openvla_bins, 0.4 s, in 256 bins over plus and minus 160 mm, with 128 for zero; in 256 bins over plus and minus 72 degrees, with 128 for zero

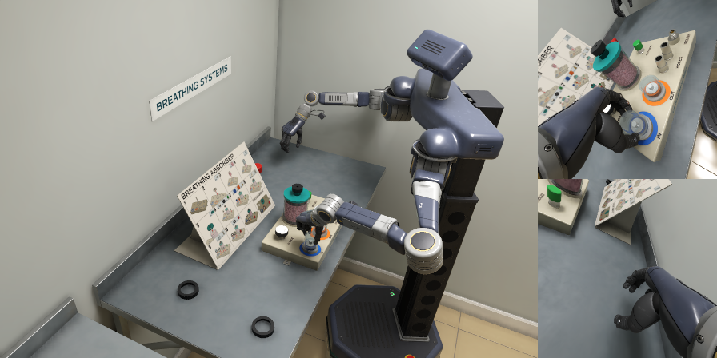R 108 -148 2014, -3 83 56, -78 33 -53, 53, tips 15 13 124, 24 81 125, 6 81 125, -9 41 66, -22 40 59. L 148 198 1513, -3 83 56, 41 52 -75, 41, tips 15 -18 124, 23 -74 125, 6 -73 125, -10 -43 56, -22 -41 51. Base. Camera 1928, 3 -83 -56

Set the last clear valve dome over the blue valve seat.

128 128 128 128 128 128 143 128 128 128 128 128 128 128 128 128 128 128 128 128 128 128 128 130 128 128 128 128 69 127 127 129 128 128 128 128 128 128 128 128 128 128 128 128 128 128 128
